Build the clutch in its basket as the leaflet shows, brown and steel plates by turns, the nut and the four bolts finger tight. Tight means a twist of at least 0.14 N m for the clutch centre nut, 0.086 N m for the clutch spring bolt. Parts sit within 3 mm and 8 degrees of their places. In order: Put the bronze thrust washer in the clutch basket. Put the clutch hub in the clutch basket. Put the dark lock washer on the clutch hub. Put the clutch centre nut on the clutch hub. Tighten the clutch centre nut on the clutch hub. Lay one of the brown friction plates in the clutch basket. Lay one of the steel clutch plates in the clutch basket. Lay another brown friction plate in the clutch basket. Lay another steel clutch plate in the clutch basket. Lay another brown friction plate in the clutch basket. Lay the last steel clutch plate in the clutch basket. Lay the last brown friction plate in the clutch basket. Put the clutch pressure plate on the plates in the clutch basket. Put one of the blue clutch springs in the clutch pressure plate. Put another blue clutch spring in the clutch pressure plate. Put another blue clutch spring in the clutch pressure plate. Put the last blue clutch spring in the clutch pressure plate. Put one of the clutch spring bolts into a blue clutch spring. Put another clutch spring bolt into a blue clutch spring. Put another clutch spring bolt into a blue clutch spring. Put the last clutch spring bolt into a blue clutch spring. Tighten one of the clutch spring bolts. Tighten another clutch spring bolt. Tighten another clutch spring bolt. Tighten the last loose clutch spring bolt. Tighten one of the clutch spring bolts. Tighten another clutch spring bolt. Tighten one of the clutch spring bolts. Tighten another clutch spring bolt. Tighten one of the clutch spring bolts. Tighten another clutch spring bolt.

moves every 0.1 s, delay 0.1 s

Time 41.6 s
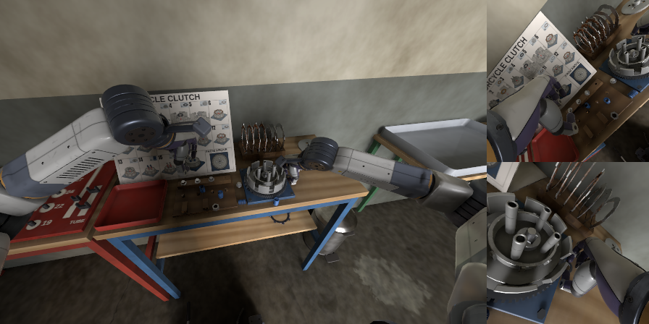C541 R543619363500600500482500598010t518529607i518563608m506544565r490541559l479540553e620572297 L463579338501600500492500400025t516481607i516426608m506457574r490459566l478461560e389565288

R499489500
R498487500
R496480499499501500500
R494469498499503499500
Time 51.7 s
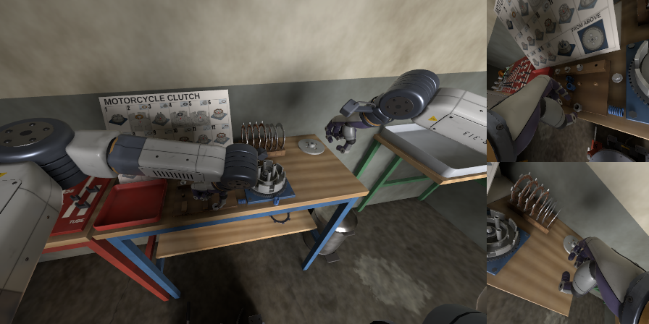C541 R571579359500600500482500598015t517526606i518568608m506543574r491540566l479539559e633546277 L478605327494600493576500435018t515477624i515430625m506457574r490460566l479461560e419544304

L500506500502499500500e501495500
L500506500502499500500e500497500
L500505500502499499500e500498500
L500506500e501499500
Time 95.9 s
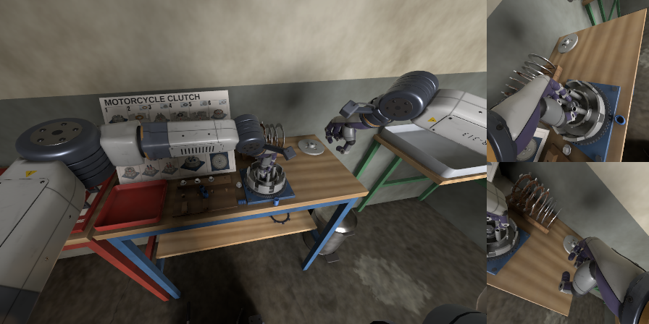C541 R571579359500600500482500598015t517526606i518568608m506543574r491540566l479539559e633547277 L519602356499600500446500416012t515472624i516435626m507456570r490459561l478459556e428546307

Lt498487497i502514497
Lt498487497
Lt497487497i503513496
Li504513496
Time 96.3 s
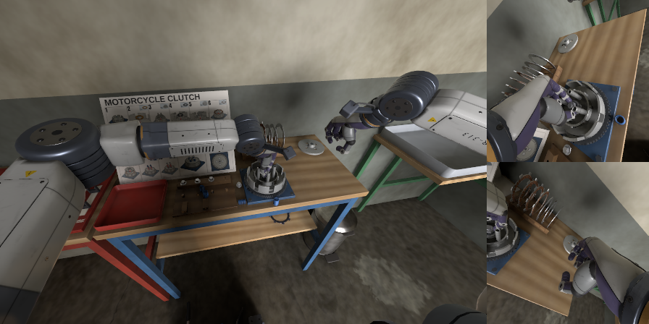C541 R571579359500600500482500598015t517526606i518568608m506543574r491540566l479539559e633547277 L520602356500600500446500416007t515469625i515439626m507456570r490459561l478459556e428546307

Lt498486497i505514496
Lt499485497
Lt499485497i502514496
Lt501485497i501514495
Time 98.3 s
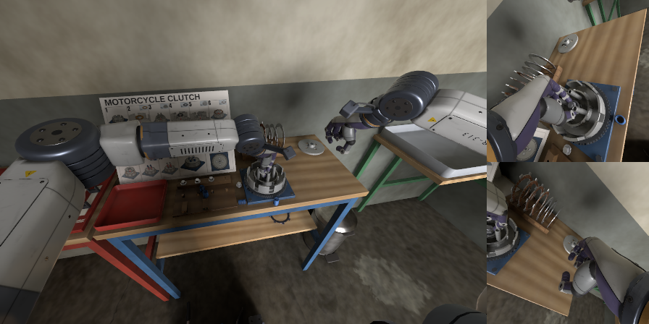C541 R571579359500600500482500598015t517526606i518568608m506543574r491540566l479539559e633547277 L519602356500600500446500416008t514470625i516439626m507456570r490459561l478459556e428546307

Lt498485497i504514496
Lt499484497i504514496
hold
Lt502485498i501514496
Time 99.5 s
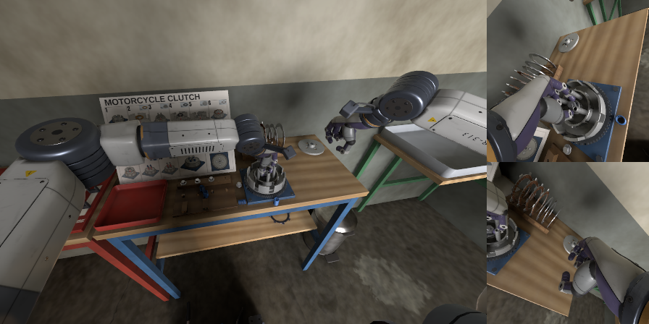C541 R571579359500600500482500598015t517526606i518568608m506543574r491540566l479539559e633547277 L519602356499600500446499416007t509469625i524438626m507456570r490459561l478459556e428545307

Lt507498499i494503499
Lt504491498i499510498
Lt501486497i501514497
Lt498487497i502514497
Lt498487497
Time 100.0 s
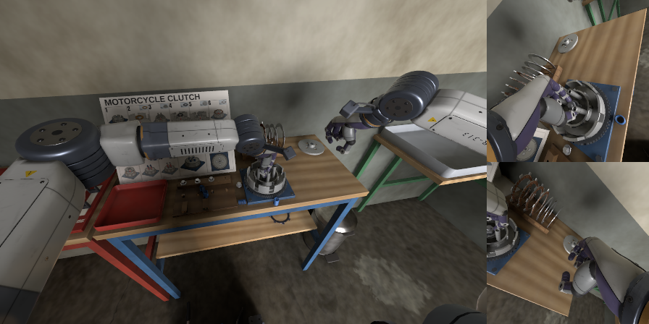C541 R571579359500600500482500598015t517526606i518568608m506543574r491540566l479539559e633547277 L519602356499600500446500416008t516470624i515438626m507456570r490459561l478459556e428546307

Lt498487497
Lt498486497i504514496
Lt497485497
Lt498485497i504515496
Lt499485497i502515495
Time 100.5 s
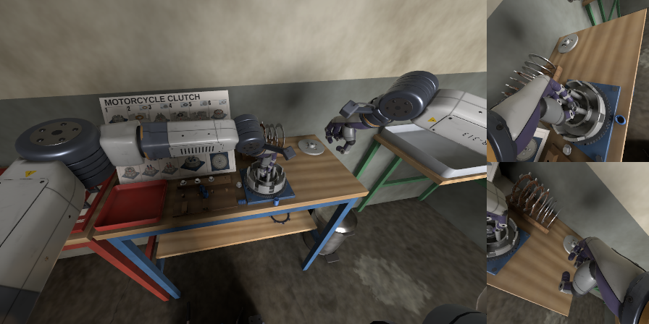C541 R571579359500600500482500598015t517526606i518568608m506543574r491540566l479539559e633547277 L519602356500600500446500416005t510467625i521440626m507456570r490459561l478459556e428546307

Lt501485498i502515496
hold
Lt496497500i503503500
Lt493499499i504501499
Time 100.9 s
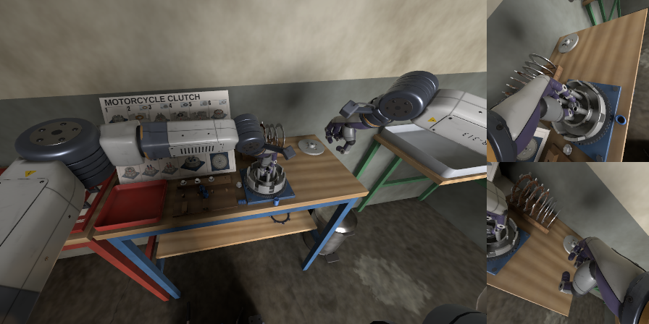C541 R571579359500600500482500598015t517526606i518568608m506543574r491540566l479539559e633547277 L519602356499600500446500416002t508465626i526442627m507455570r490459561l478459556e428545307

Lt492500499i504500499
Lt494503499i501498499
Lt498506498i496494499
Lt504507498i491493500
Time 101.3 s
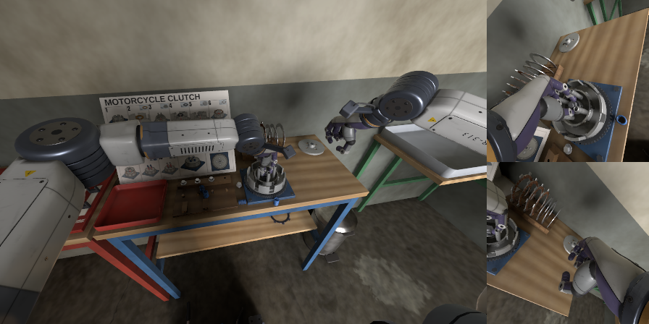C541 R571579359500600500482500598015t517526606i518568608m506543574r491540566l479539559e633547277 L519602356499600500447499416003t508466625i527441625m507456570r490459561l478459556e428545307

Lt508507499i488494500
Lt508502500i491500500
Lt505494499i496507499
Lt502487498i501513498
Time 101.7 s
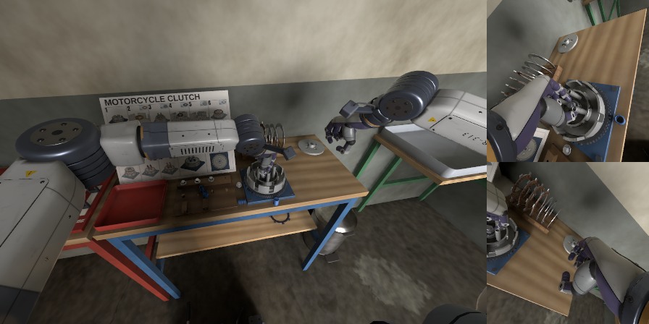C541 R571579359500600500482500598015t517526606i518568608m506543574r491540566l479539559e633547277 L519602356499600500446500416010t516471624i515437626m507456570r490459561l478459556e428546307

Lt501486497i502514497
Lt498488497
Lt497488497i503513496
Lt497487497i504513496
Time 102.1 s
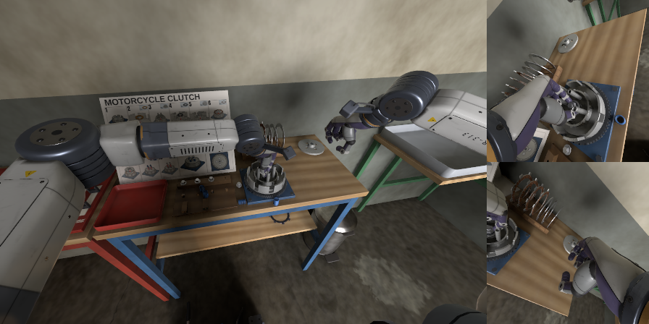C541 R571579359500600500482500598015t517526606i518568608m506543574r491540566l479539559e633547277 L519602356500600500446500416007t516469625i515439626m507456570r490459561l478459556e428546307

Lt497486497i504513496
Lt498486497i503514496
Lt499485497i503514496
Lt500485497i502514496
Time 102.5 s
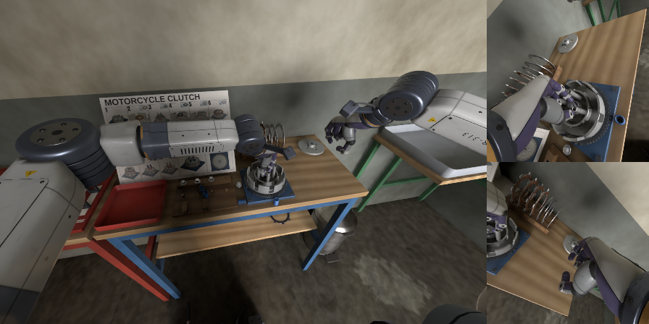C541 R571579359500600500482500598015t517526606i518568608m506543574r491540566l479539559e633547277 L520602356500600500446500416004t509467625i522441626m507456570r490459561l478459556e428546307

Li501514496
Lt503486498
Lt495498499i504501499
Lt492500499i504499499
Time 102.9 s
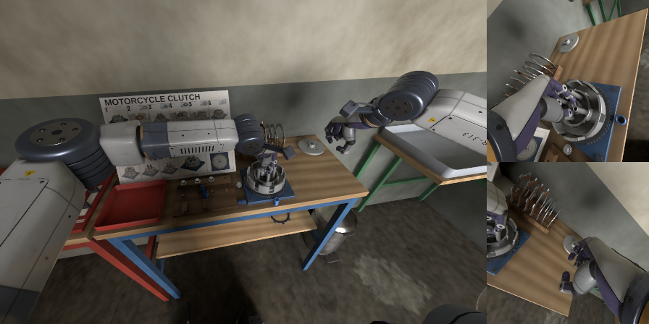C541 R571579359500600500482500598015t517526606i518568608m506543574r491540566l479539559e633547277 L519602356500600500446500416001t508466626i527443626m507456570r490459561l478459556e428545307

Lt493501499i503498499
Lt496505499i498495500
Lt501507499i492493500
Lt507508499i489493500
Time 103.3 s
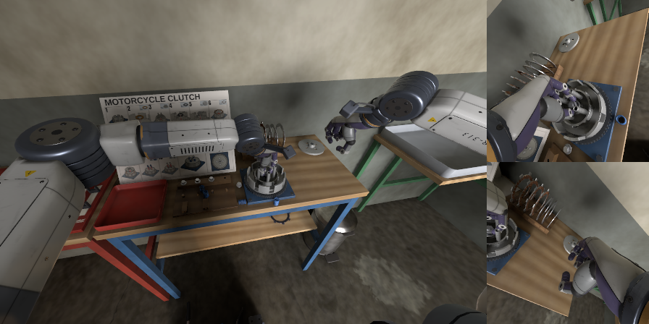C541 R571579359500600500482500598015t517526606i518568608m506543574r491540566l479539559e633547277 L519602356499600500446499416003t508466625i526441625m507456570r490459561l478459556e428545307

Lt509505500i490497500
Lt507497499i495504499
Lt502489498i499511498
Lt501485497i502514497
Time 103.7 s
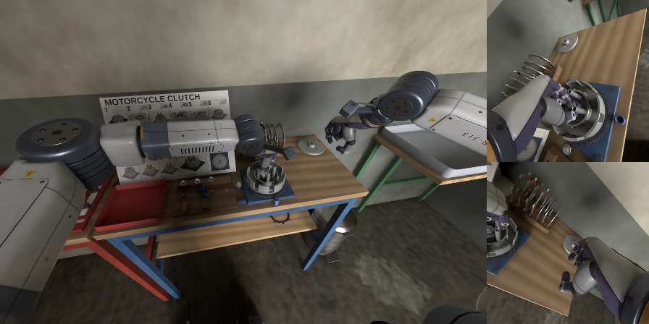C541 R571579359500600500482500598015t517526606i518568608m506543574r491540566l479539559e633547277 L519602356499600500446500416010t517471624i516437625m507456570r490459561l478459556e428546307

Lt498487497i502514497
Lt497487497
Li503513496
Lt498487497i504513496
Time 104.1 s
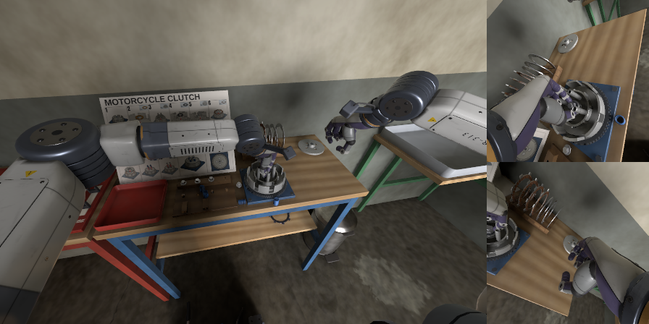C541 R571579359500600500482500598015t517526606i518568608m506543574r491540566l479539559e633547277 L520602356500600500446500416007t514469625i516439626m507456570r490459561l478459556e428546307

Lt498486497i504514496
Lt498485497i503514496
Lt499485497i502514496
Lt501485497
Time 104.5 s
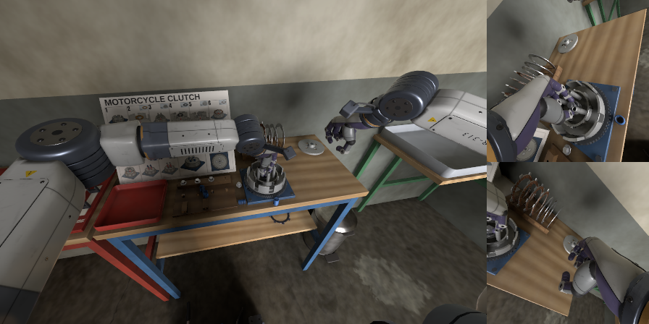C541 R571579359500600500482500598015t517526606i518568608m506543574r491540566l479539559e633547277 L520602356500600500446500416004t509467625i522441626m507456570r490459561l478459556e428546307

Lt502485498i499514496
Lt496497500i503502500
Lt493500499i505500499
Li505499499
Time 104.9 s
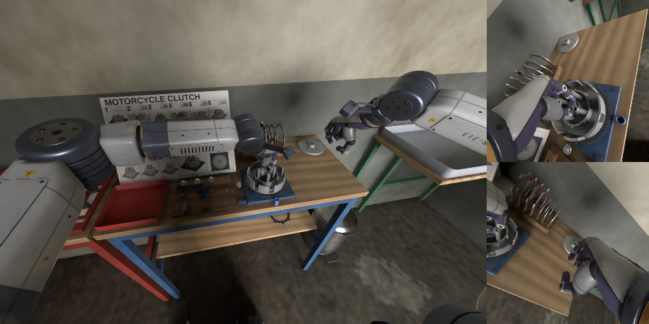C541 R571579359500600500482500598015t517526606i518568608m506543574r491540566l479539559e633547277 L519602356500600500446500416002t508466626i527442627m507456570r490459561l478459556e428545307

Lt495503498i501497499
Lt499506499i495494500
Lt504507499i489493500
Lt508507499i488494500
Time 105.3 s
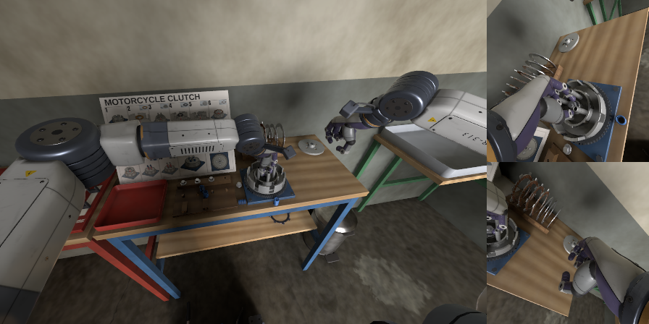C541 R571579359500600500482500598015t517526606i518568608m506543574r491540566l479539559e633547277 L519602356499600500446499416008t509470625i523437626m507456570r490459561l478459556e428545307

Lt508500499i492501499
Lt505492499i498508499
Lt501486498i501514498
Lt498486497i502514497
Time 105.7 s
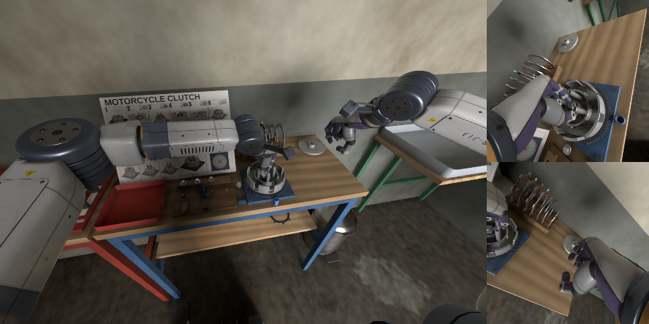C541 R571579359500600500482500598015t517526606i518568608m506543574r491540566l479539559e633547277 L519602356499600500446500416009t517470624i515437626m507456570r490459561l478459556e428546307

Li502514496
Lt497487497i503514496
Lt498486497i504514496
Lt498486497i504514496
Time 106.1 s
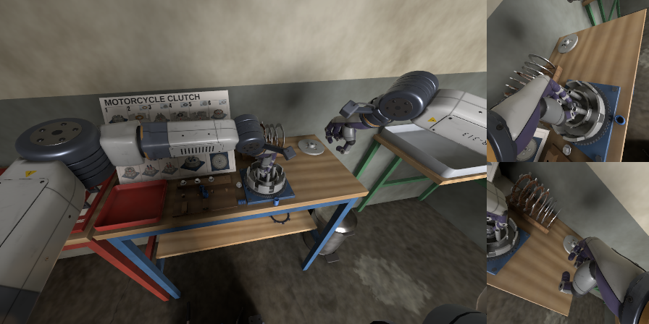C541 R571579359500600500482500598015t517526606i518568608m506543574r491540566l479539559e633547277 L520602356500600500446500416007t513469625i516439626m507456570r490459561l478459556e428546307

Lt499485497i504514496
Lt500485497i503514496
Lt500484497i502515496
hold
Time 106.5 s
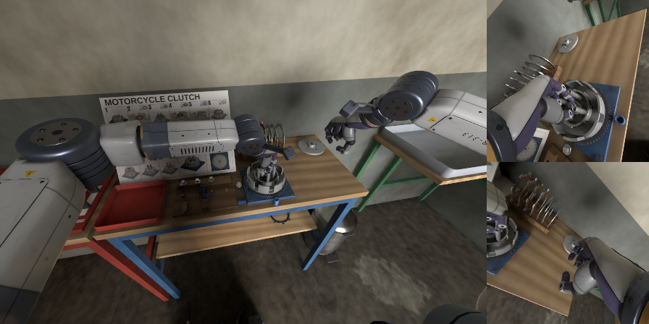C541 R571579359500600500482500598015t517526606i518568608m506543574r491540566l479539559e633547277 L519602356499600500446500416004t509467625i523441626m507456570r490459561l478459556e428546307

Lt495496499i502504499
Lt493498499i503502499
Lt492499499i505500499
Lt493501499i502499499
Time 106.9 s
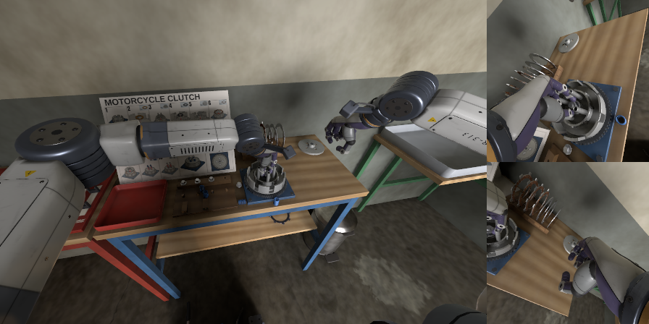C541 R571579359500600500482500598015t517526606i518568608m506543574r491540566l479539559e633547277 L519602356499600500446499416003t509467626i528442626m507456570r490459561l478459556e428545307

Lt497504498i497495499
Lt502506499i491494500
Lt507506499i488494500
Lt509503500i491498500
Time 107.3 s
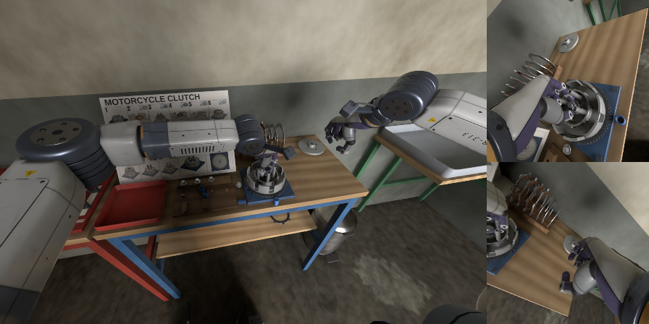C541 R571579359500600500482500598015t517526606i518568608m506543574r491540566l479539559e633547277 L519602356499600500446499416009t509470625i522437626m507456570r490459561l478459556e428545307

Lt506495499i496505499
Lt502488498i500512498
Lt501485497i502514497
Lt498487497i502514497
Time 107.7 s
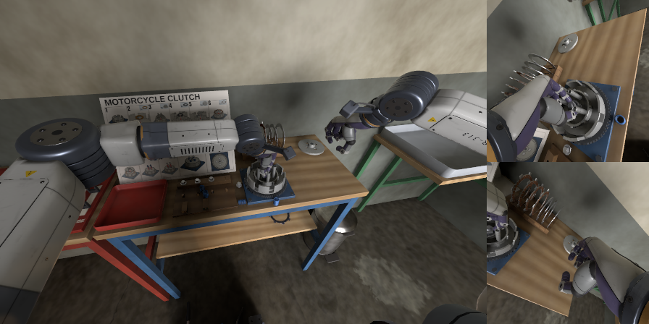C541 R571579359500600500482500598015t517526606i518568608m506543574r491540566l479539559e633547277 L519602356499600500446500416007t516469625i516438626m507456570r490459561l478459556e428546307

Lt498487496
Lt498487497i503513496
Lt497486496
Li504514495
Lt497485497i503514496
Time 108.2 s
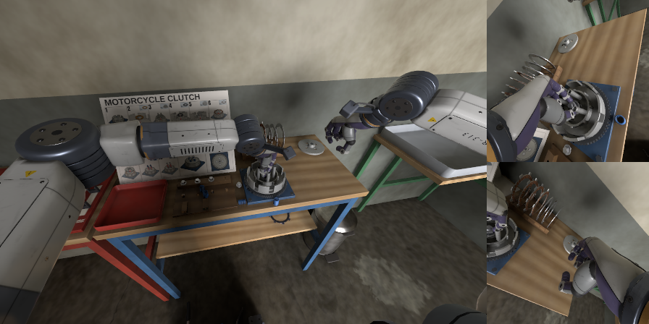C541 R571579359500600500482500598015t517526606i518568608m506543574r491540566l479539559e633547277 L519602356500600500446500416006t513468625i518440626m507456570r490459561l478459556e428546307

Lt498484497i503514496
Li501514496
Li500514495
Lt501490498i500510497
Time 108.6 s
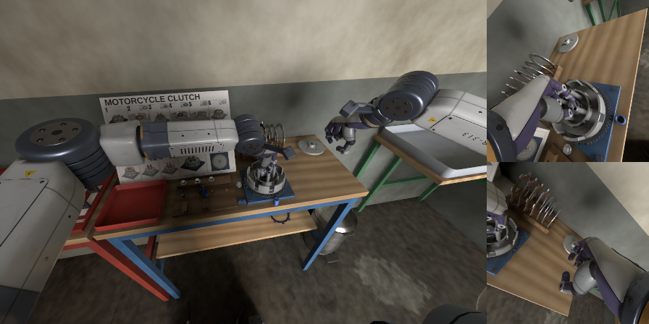C541 R571579359500600500482500598015t517526606i518568608m506543574r491540566l479539559e633547277 L519602356499600500446500416002t509466625i525442626m507456570r490459561l478459556e428545307

Lt496496499i502504498
Lt491499499i504500499
Lt492501499i503498500
Lt495504499i499495500
Lt500506498i493493500
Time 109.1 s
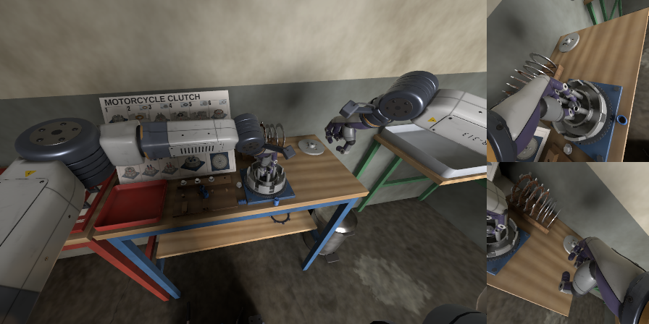C541 R571579359500600500482500598015t517526606i518568608m506543574r491540566l479539559e633547277 L519602356499600500447499415002t510466626i528442626m507456570r490459561l478459556e428545306

Lt505507499i490493500
Lt500499500i500501500
Lt502499500i499500500m500500502r500500501
Lt503501500i495498500m500501504r500501505l501502503
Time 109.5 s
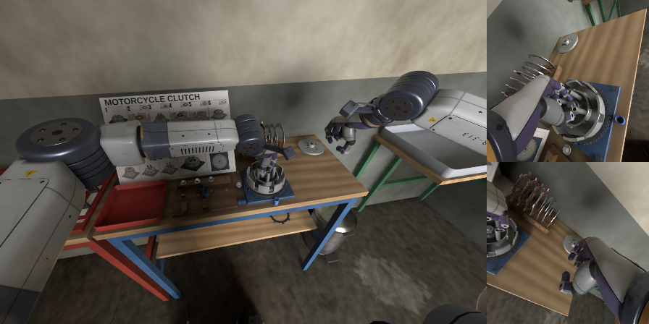C541 R571579359500600500482500598015t517526606i518568608m506543574r491540566l479539559e633547277 L519602356499600500446500416009t511471625i523437626m507456570r490459561l478459556e428546307

hold
Lt505503500r500501503l501501503
L500500500500498500500t502502500i498498500r500500501
L500500500500492499500l500500501
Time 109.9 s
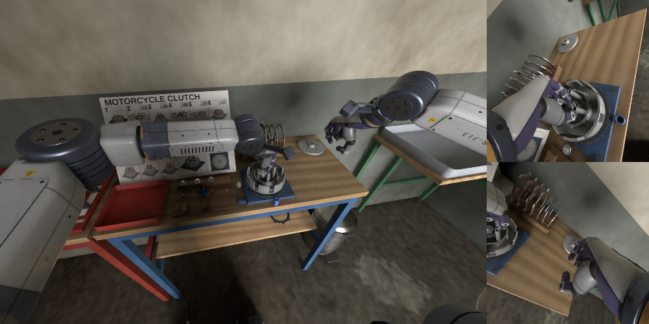C541 R571579359500600500482500598015t517526606i518568608m506543574r491540566l479539559e633547277 L519602356500600500447500416013t516473625i516434626m507457574r490460566l479461559e428546307

L500500500501489499500t499500500e505493500
L500500500501493500500
L500500500
hold
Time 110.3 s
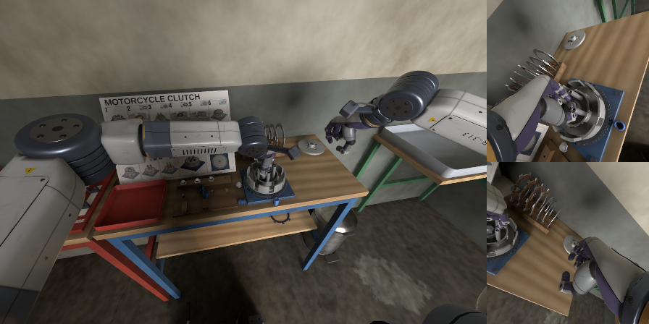C541 R571579359500600500482500598015t517526606i518568608m506543574r491540566l479539559e633547277 L519602356500600501455501411013t515473625i515433626m507456574r490460566l479461559e429544307

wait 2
L500500500499499500500t500493500i500506500
hold
Li500507500
Lt500496499i500503499
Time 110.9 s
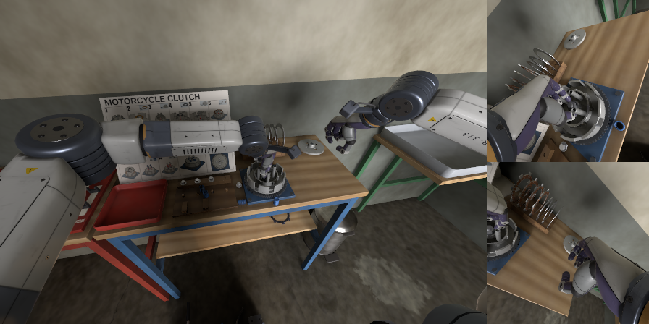C541 R571579359500600500482500598015t517526606i518568608m506543574r491540566l479539559e633547277 L519602356500600500456500410009t515471625i515437626m507456574r490460566l479461559e430544307

Lt501484495i502515495m500500499r500500499l500500499
Lt503472489i505526489m500500497r500500497l501500497
Lt505464483i507533483
L500500500500501500500t504465484m500500497r500500497
L501500500500504500500t504465484m500500497r500500497l501499497
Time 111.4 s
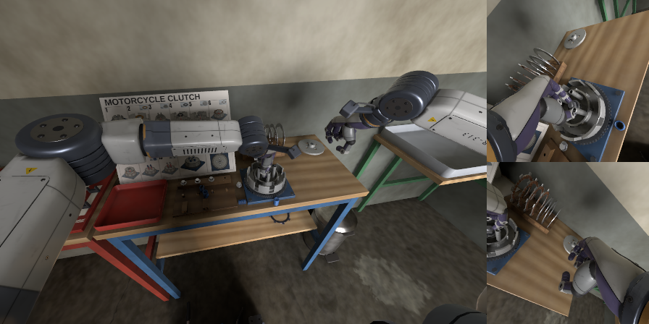C541 R571579359500600500482500598015t517526606i518568608m506543574r491540566l479539559e633547277 L519602356500600500456500410006t515468625i515439625m507456572r490460564l479461557e430544307

L503500499500508499500m500500497
L503500498500510499500t510470486i506530485m500500497r500500497
L503500498499511500500m500500497r500500497l500500498
L504500497499508500500
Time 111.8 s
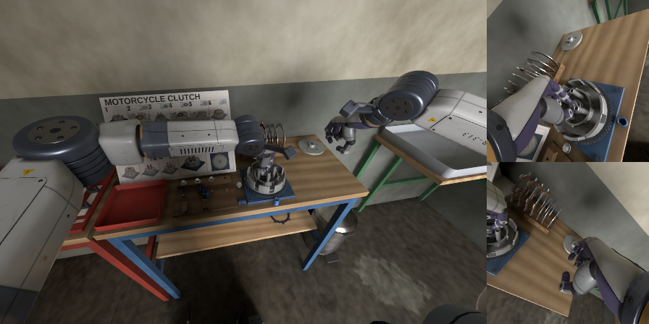C541 R571579359500600500482500598015t517526606i518568608m506543574r491540566l479539559e634547277 L519602356500600500447500415001t512465623i516441625m507456568r490460560l479460554e428545306

Lm500500497r500499497l500500498
hold
hold
Lm500499498r499499499l500499499
hold
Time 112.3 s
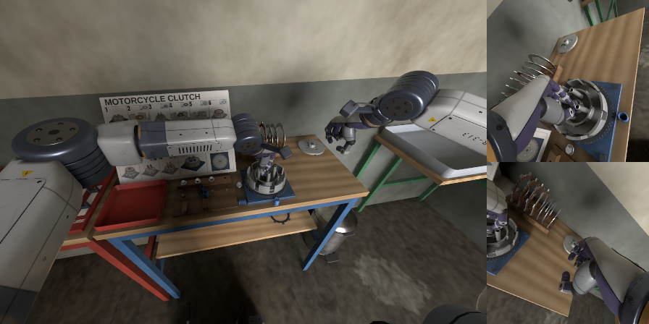C541 R571579359500600500482500598015t517526606i518568608m506543574r491540566l479539559e634547276 L519602356500600500443500418002t513465624i516441625m507455564r490459557l479459551e427545306

hold
L501500500500500500500t508469486m500500499r500498499l500499499
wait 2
L502500499
L500500500500500500500
